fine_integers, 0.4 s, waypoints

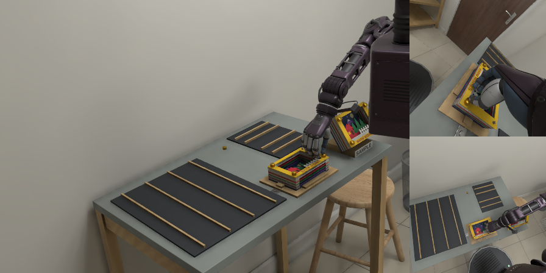R 307 -113 76, 0 0 -100, 29 96 0, 17, tips 13 26 104, 18 55 105, 3 55 105, -11 56 102, -23 57 92. Base. Camera -205 1254 834, 51 -75 -42, -85 -51 -11
30737,-11303,7572,4602,31030,23,1670,1305,2577,10363,1804,5530,10505,309,5485,10517,-1051,5585,10244,-2337,5713,9205,0,0,0

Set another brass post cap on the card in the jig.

30763,-11455,6209,4619,31050,-27,2125,1230,2068,10502,1802,5535,10503,306,5478,10520,-1048,5591,10241,-2332,5776,9207,8,13,1
